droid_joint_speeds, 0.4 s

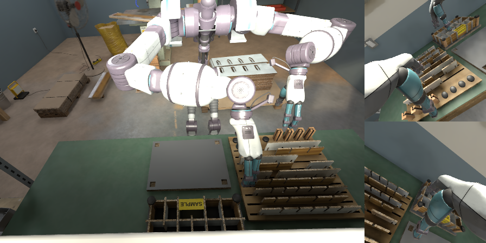R joints 107 22 -86 92 52 -80 72, 809 62 224, 0 0 -100, 100 0 0, 119, tips 21 -14 152, 30 130 154, 6 130 155. L joints 68 79 -48 136 57 -69 54, 556 300 207, 0 -4 -100, -100 9 -1, 119, tips 21 14 152, 30 -130 154, 6 -130 154. Torso joints 498. Base. Camera 1139 -123 772, -70 -4 -71, 1 100 -6

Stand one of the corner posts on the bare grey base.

[0.00, 0.00, 0.00, 0.00, 0.00, 0.00, 0.00, 0.00, 0.000, 0.000, 0.000, 0.000, 0.000, 0.000, 0.000, 0.000, 0.000, 0.32, 0.04, -0.37, -0.01, -0.04, 0.02, 0.08, 0.00, 0.000, 0.000, 0.000, 0.000, 0.000, 0.000, 0.000, 0.000, 0.000, 0.001, 0.000, 0.000, 0.000]
